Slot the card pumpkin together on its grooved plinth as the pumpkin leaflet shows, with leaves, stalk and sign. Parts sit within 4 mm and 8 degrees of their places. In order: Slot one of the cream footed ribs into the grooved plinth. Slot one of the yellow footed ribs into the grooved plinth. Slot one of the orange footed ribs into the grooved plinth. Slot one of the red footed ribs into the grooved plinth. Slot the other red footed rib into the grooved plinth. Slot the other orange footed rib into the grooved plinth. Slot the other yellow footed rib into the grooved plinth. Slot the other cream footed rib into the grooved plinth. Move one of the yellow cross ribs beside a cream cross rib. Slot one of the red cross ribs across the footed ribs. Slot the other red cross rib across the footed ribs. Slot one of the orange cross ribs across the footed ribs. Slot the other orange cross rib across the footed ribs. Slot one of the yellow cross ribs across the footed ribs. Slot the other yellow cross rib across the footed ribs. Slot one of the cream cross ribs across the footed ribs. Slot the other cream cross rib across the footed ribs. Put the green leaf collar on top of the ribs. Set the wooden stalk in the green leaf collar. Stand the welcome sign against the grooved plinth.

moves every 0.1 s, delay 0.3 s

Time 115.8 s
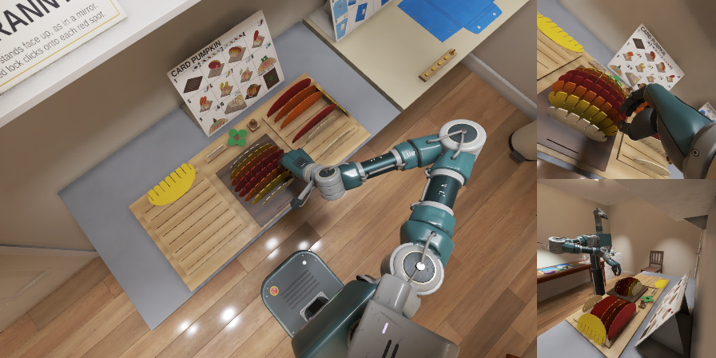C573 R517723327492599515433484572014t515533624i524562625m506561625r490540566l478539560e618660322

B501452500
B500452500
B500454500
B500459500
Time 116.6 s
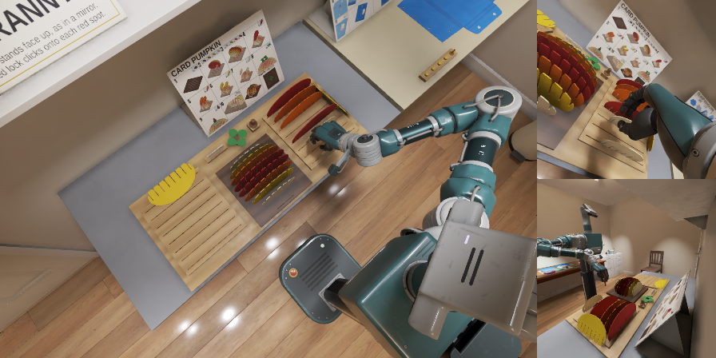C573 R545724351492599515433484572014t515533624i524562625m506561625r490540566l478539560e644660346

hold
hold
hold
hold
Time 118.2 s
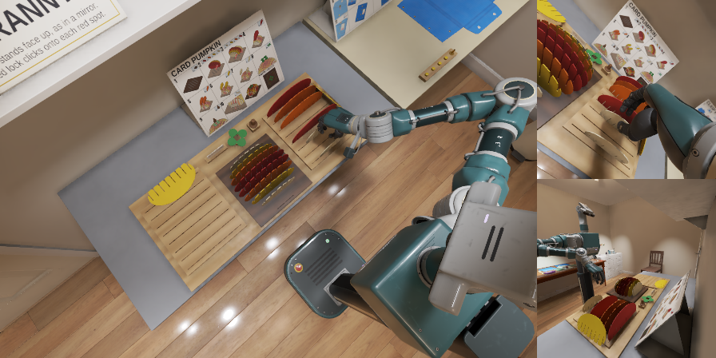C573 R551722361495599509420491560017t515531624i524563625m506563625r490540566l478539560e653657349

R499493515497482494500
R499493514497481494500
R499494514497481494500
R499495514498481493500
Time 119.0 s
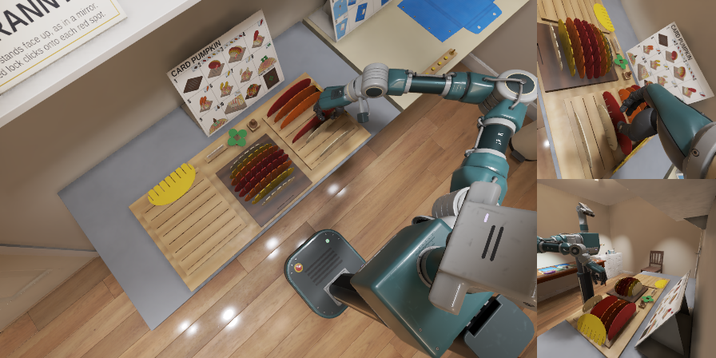C573 R550717374510599501401510512017t515531624i524563625m506563625r490540566l478539560e649654352

R501500516501481493500
R502502516501482494500
R503504517501482493500
R504507519502482493500
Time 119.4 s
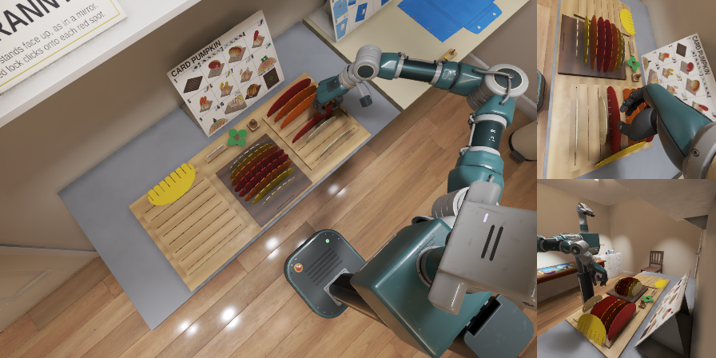C573 R551716380519598504403520487017t515531624i524563625m506563625r490540566l478539560e642653355

R503511521502482493500
R504515523503482494500e475499508
R505519526503482494500e472499508
R505522528504482494500
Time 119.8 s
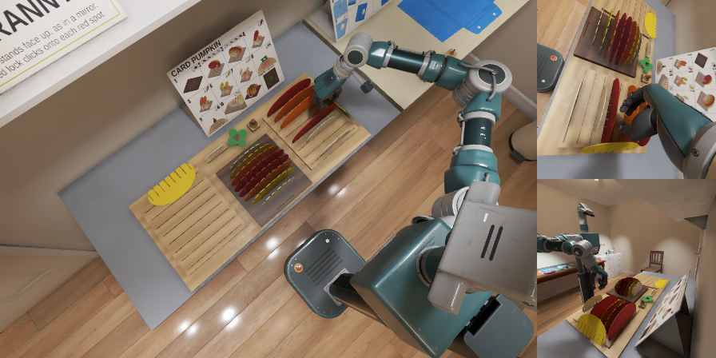C573 R552718389526596512412529463017t515531624i524563625m506563625r490540566l478539560e634654359

R505526528504483494500
R505527527504485495500
R504524517503491497500
R502519507502496499500
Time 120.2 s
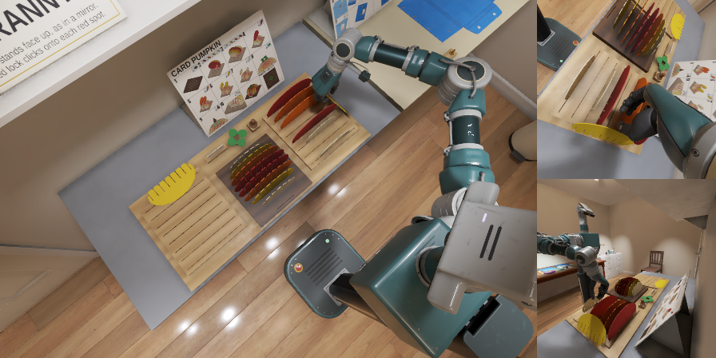C573 R554727401530593523427538444017t515531624i524563625m506563625r490540566l478539560e623654361

R500510500
hold
R499500498
hold
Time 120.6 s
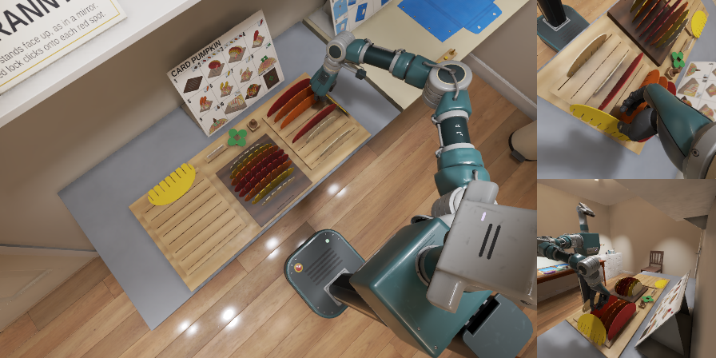C573 R555736408530591529435542437017t515531624i524563625m506563625r490540566l478539560e616659362

hold
hold
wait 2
R500498498
hold
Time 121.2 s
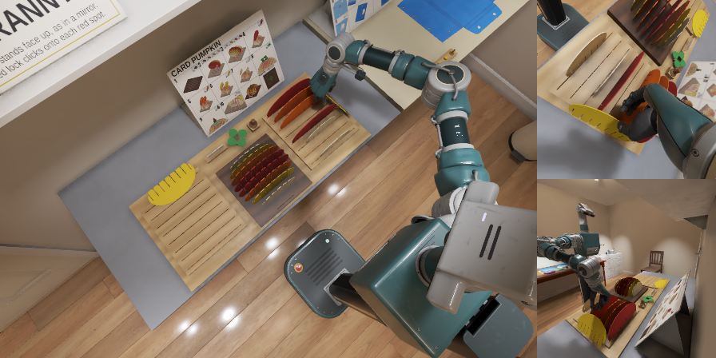C573 R555737408530591530435542437017t515531624i524563625m506563625r490540566l478539560e615660362

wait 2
R502507499499500501500
R504514500498499502500
R507519502498499502500
R508518504
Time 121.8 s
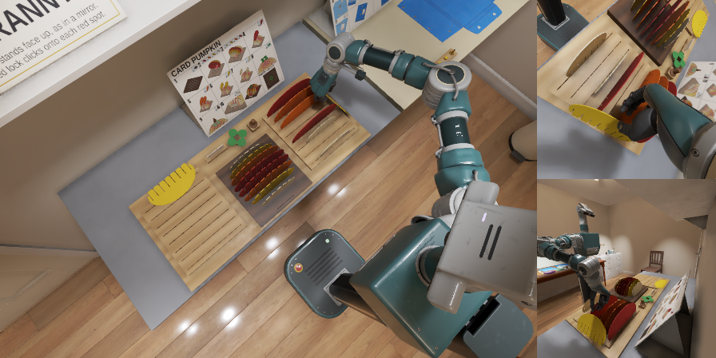C573 R555737408530591529435542437017t515531624i524563625m506563625r490540566l478539560e616660362

R507514503
R505508502501501499500
hold
R501500499501500499500
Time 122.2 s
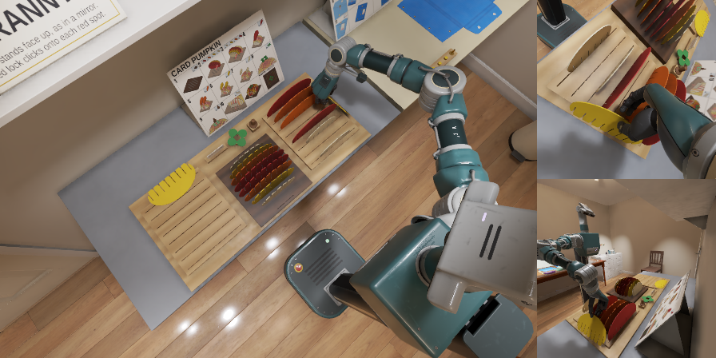C573 R558744409528592527434539436017t515531624i524563625m506563625r490540566l478539560e615664362

hold
hold
Rt500502500i500498500m500498500
Rt500504500i500496500m500496500
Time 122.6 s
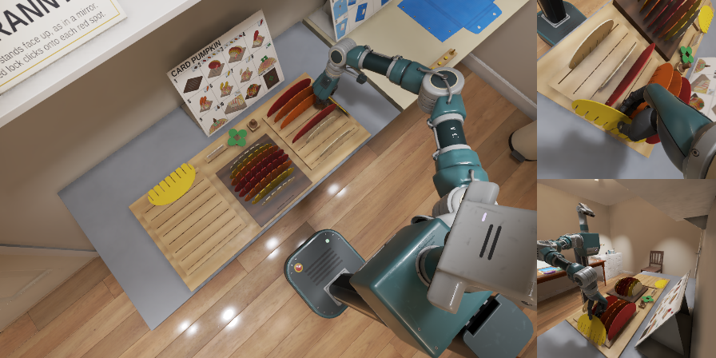C573 R559746410529591528434540436017t515531624i524563625m506563625r490540566l478539560e615665362

Ri500496500m500496500
Rt500503500i500495500m500496500
Rt500503500i500495500m500496500
Rt500503500i500495500m500496500
Rt500503500i500495500m500495500
Rt499503500i500495500m500495500
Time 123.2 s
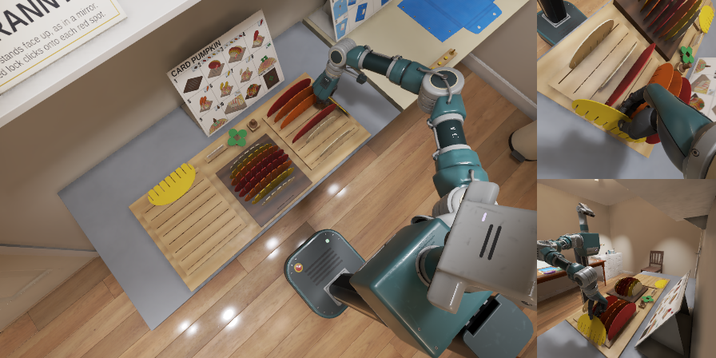C573 R559746410529591528434541436009t515534624i524558625m506559625r490540566l478539560e615665362

Rt499503500m500495500
Rt500499500i500499499m499500500
Rt501505498i499497498m500499498r500500499l500501499
Rt501511496i498495498m499497497r500500497l501500497
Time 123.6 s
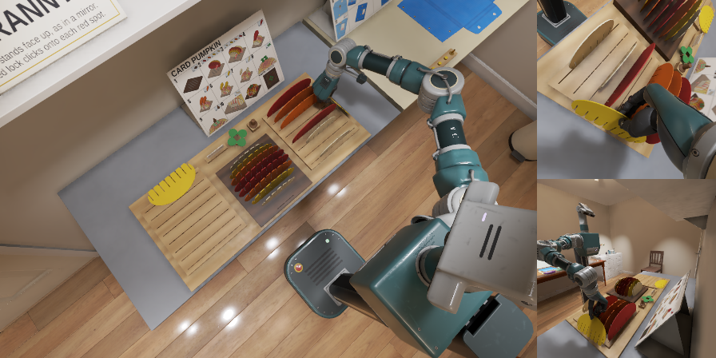C573 R559746410529591528434541436001t515537624i524553626m506553625r490540566l478539560e615665362

Rt502515495i498494498m500494497l501501497
Rt501513496r500500497
Rr500500497l501501497
Ri498493497r500500497
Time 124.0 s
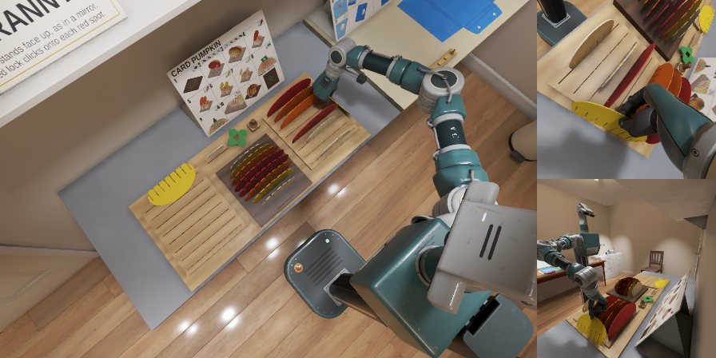C573 R559746410529591528434541436000t515538624i524552625m506552624r490540565l478539559e615665362

Rr500500497
R499498498r500500497l500500498
R499491498
R500481498r500501497l500500498e502490501
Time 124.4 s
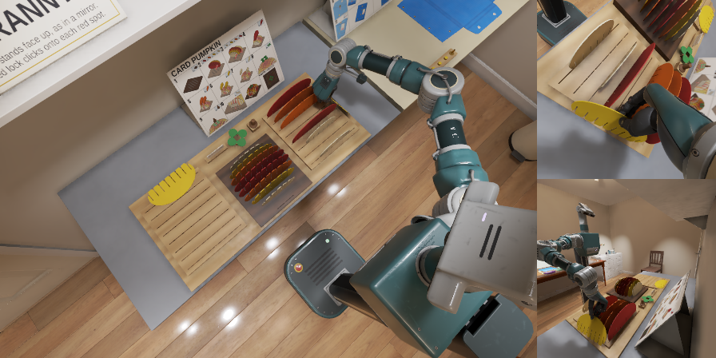C573 R559746410529591528434541436000t515539624i523552625m507552625r490540561l479540555e615665362

R500468498e505484501
R500458498e506481501
R500451498t502512495r499501499l500501499e507480500
R500450499
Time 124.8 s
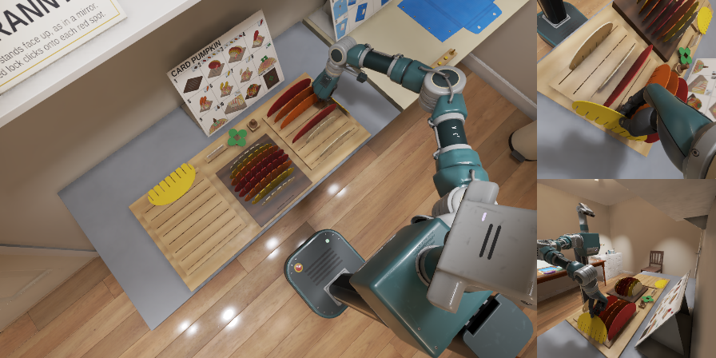C573 R559742410529591528434541436000t515539624i523551625m507552625r491540558l479540553e616663362

R500454499
R500464498i499494498r500501499l500501499
R500478498
hold
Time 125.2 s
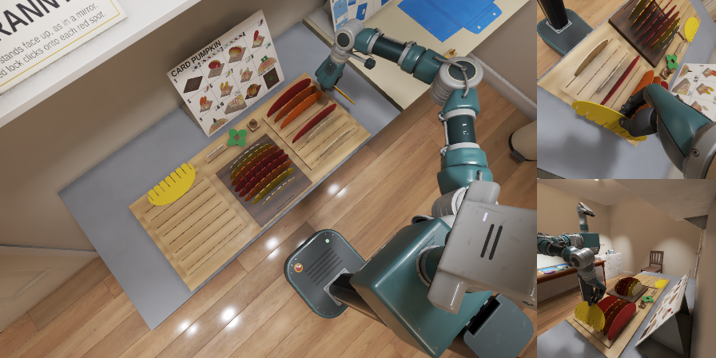C573 R559724410529591529434541436000t515539624i523551625m507552625r490541557l479541552e619654362

hold
hold
hold
B500501500
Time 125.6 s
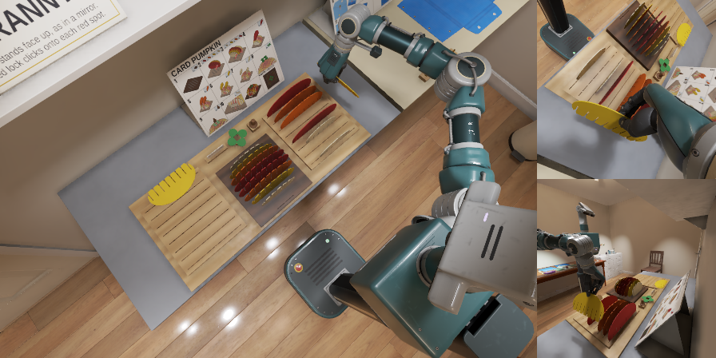C573 R559714410529591528434541436000t515539623i524551625m507552624r490542556l478542551e620651362

B500508500
B500521500
B500536500
B499549500
B499558500
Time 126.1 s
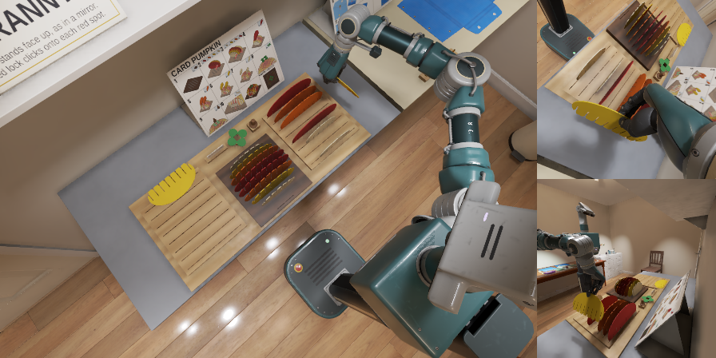C573 R559714410529591528434540436000t515539623i524551625m507552624r490542556l478542551e619651361

B499563500
B499563499
B499559499
B500550499
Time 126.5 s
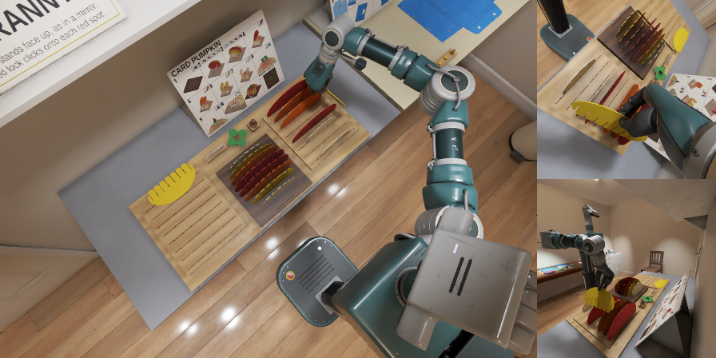C573 R544714397529591528435541436000t515539623i524551625m507552624r490542556l478542551e606651349

B500538500
B500524500
hold
hold
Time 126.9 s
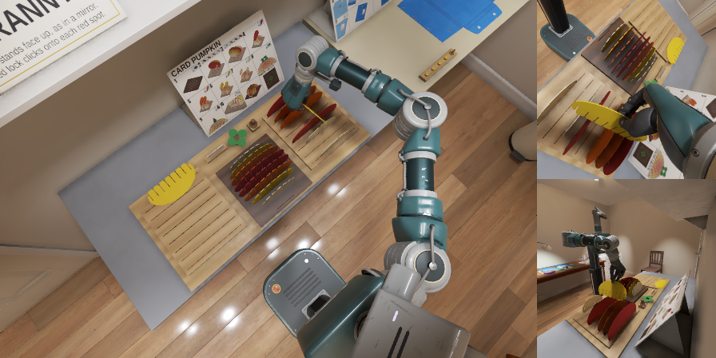C573 R526714381529591529434541436000t515539623i524551625m507552624r490542556l478542551e588651333

hold
hold
hold
hold
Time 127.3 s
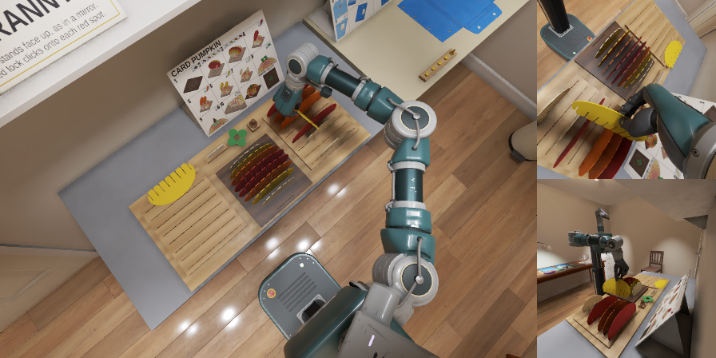C573 R522714377529591528434541436000t515539623i524551625m507552624r490542556l478542551e583651329

hold
hold
hold
R501497498499503501500
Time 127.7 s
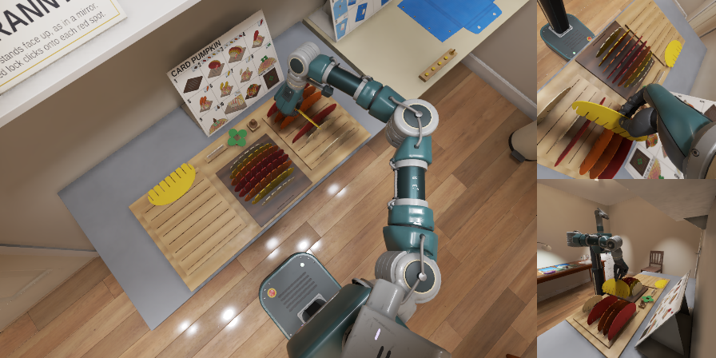C573 R522714377529591528434541437000t515539623i524551625m507552624r490542556l478542551e584651329

R503495498499507502500
R505492498498512503500
R507490498497515503500
R508489499497517504500
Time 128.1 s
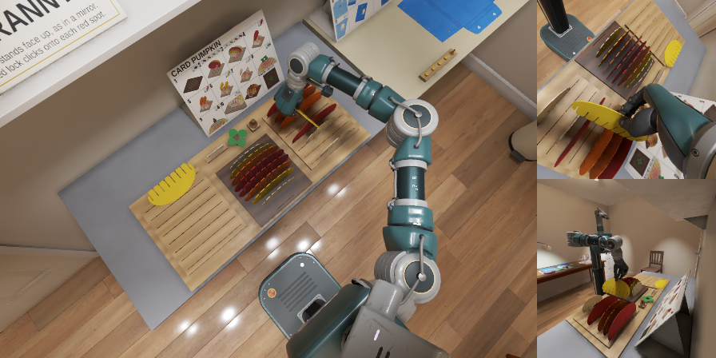C573 R522714377529592527433540437000t515539623i524551625m507552624r490542556l478542551e584651329

R508489499497519505500
R508489499497519506500
R509488498498519506500
R510489498498519505500
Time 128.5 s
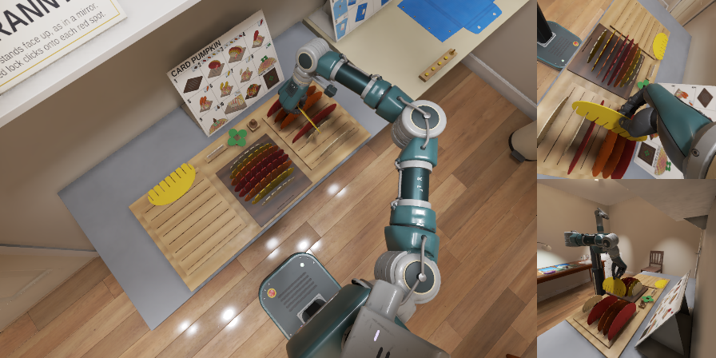C573 R525711377530594518421535450000t515539623i524551625m507552624r490542556l478542551e588651328

R510490498499519505500
R509491498499519506500e521498492
R509491498499519506500e521496491
R510491498499519506500
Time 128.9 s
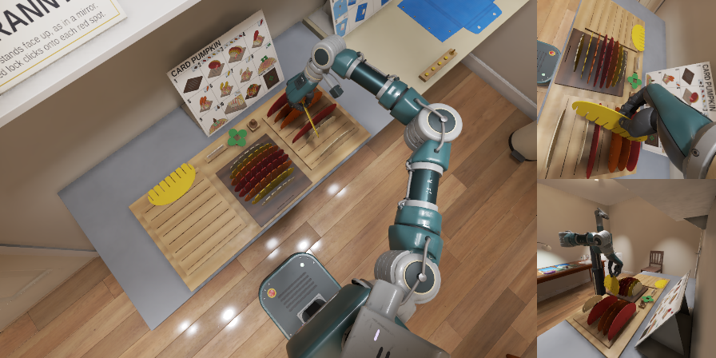C573 R529707377525596507407526473000t515539623i524551625m507552624r490542556l478542551e597651326

R510492498500518506500
R511492498501518506500
R511494497501519506500
R512495497501519506500
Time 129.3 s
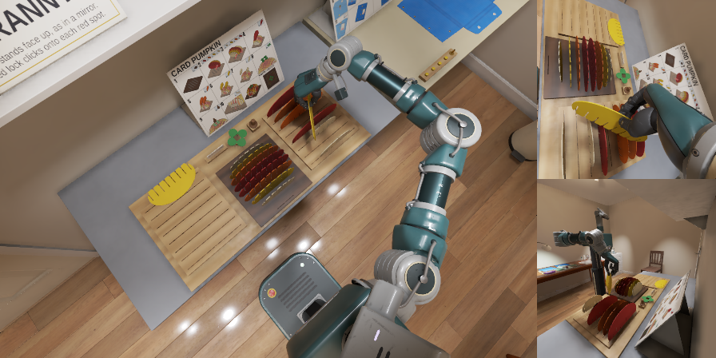C573 R532703376518598499402518499000t515539623i524551625m507552624r490542556l478542551e606650323

R512498497502519505500t503512496i499495498m499494497r500501500
R513501498502519505500
R514504498502519505500
R517508498503519505500
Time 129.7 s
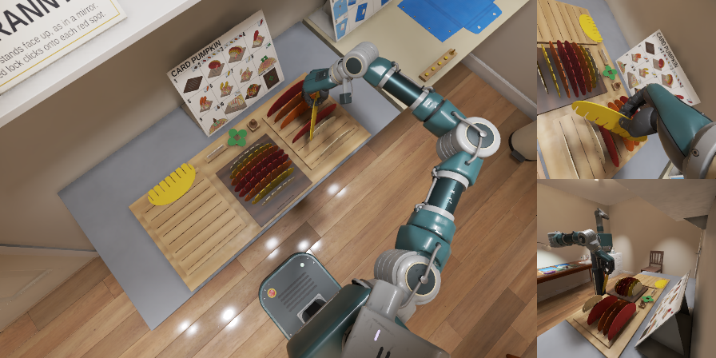C573 R537701376509600496404510525000t515539623i524551625m507552624r490542556l478542551e616651317

R518512498504518505500
R520517498504518505500
R522522498504519505500
R522526499503518504500
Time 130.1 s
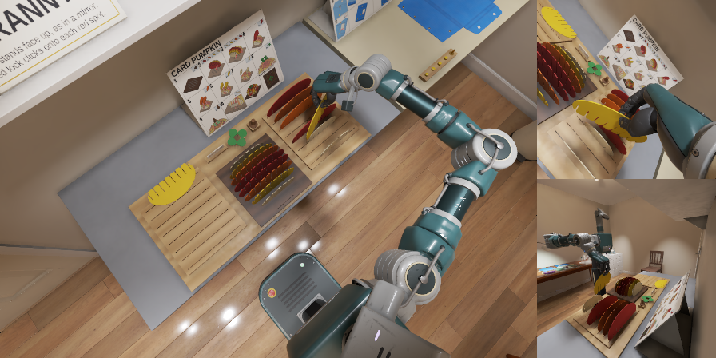C573 R542703376501600498414502550000t516539624i524551625m506552624r490543556l478542551e625652311

R520527499503515503500
R513525499502509502500
R505521498502504501500
R501512498
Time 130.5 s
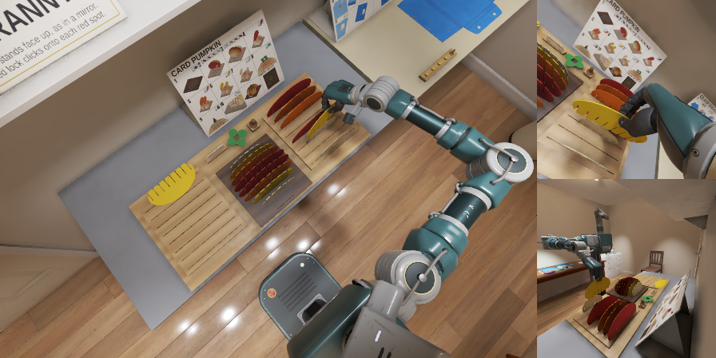C573 R551711376494600504430493571000t516539624i524551625m506552624r490543556l478542551e633654303

hold
hold
hold
R500499499
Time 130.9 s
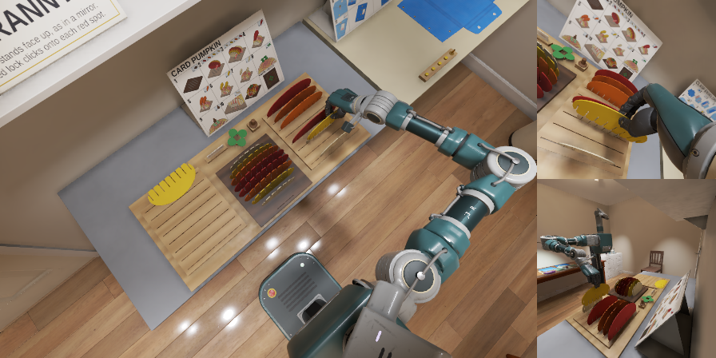C573 R554720377493600506436490576000t516539624i524551625m506552624r490543556l478542551e634655302

hold
hold
hold
R500508499498499500500
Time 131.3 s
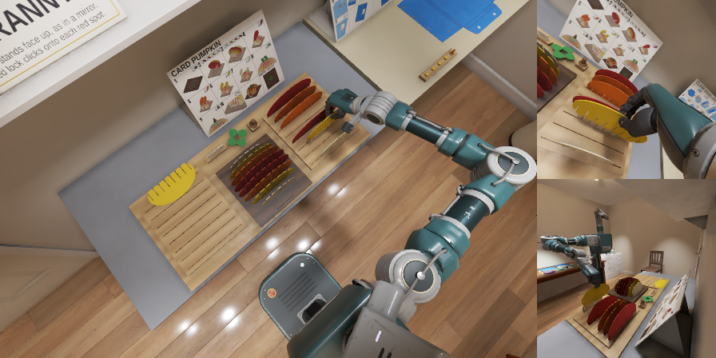C573 R554720377493600507436490576000t516539624i524551625m506552624r490543556l478542551e634655301

R500518500497497500500
R498527502496497499500
R496530503497498498500
R495530504496500497500
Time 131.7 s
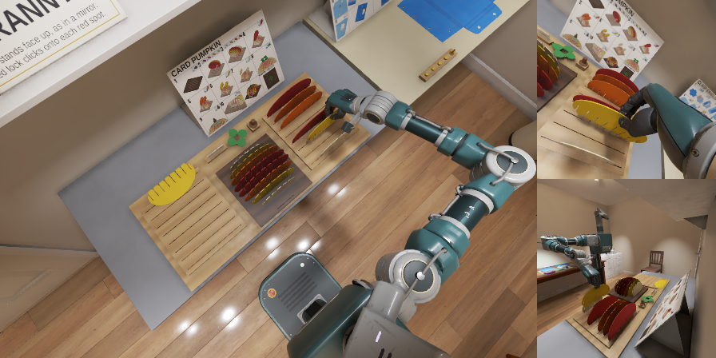C573 R554722377493600505435492576000t516539624i524551625m506552624r490543556l478542551e634655302

R495527504496500496500e483501517
R495521504496500496500
R496514503497500497500
R498508500498500498500t501512496
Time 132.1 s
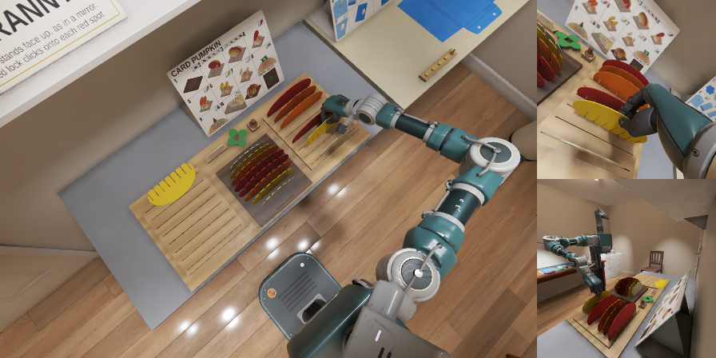C573 R553735379496600499434498575000t516539624i524551625m506552624r490543556l478542551e628656307

hold
hold
Rt501509497i499496498m499496498
Rt500503499i500499499m500499499
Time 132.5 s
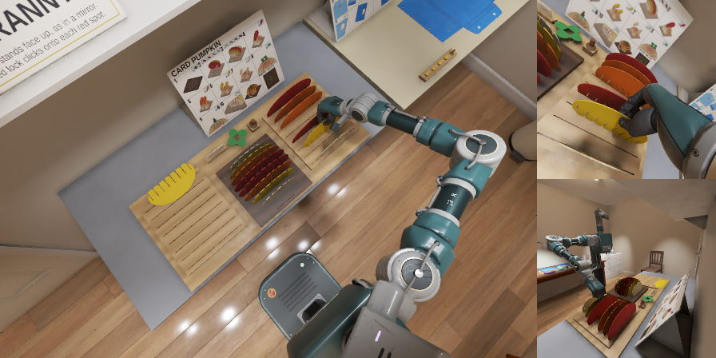C573 R551740380499600495433503574000t516539624i524551625m506551624r490543556l478542551e623656312

Rt500499500i500501500m500501500
Rt500498500i500501500
Rt500498500i500502500m500502500
Rt500498500i500502500m500503500
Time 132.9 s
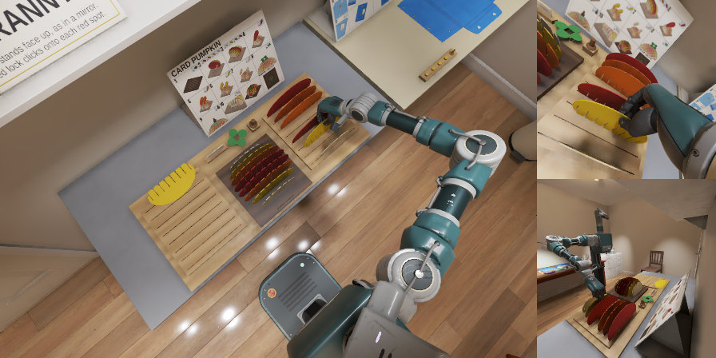C573 R552740380499600495433503574000t516539624i525552625m506552624r490543556l478542551e623656312

Rt500494500i500507500m500507500r500499501l500499501
Rt500495500i499508500m500507500r500500503
Rt500497500m500506501r500499504l501498505
Rr500498507l500499504
